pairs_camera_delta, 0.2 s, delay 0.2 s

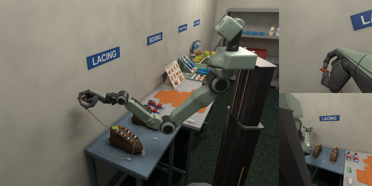R -361 70 1200, -80 58 -14, -57 -68 46, 0, tips 21 44 129, 30 66 130, 8 54 75, -14 52 67. Base. Camera 1002, -1 -90 -43

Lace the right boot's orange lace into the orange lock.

position x=+65 y=-71 z=+36 rotation rx=-3.3 ry=-1.5 rz=+8.5 thumb thumb_x=+4 thumb_y=+13 thumb_z=-7 index index_x=-3 index_y=-13 index_z=-9 middle middle_x=+0 middle_y=+0 middle_z=+0 ring ring_x=+0 ring_y=+0 ring_z=+0 | base forward=+0 left=+0 turn_left=+0.0
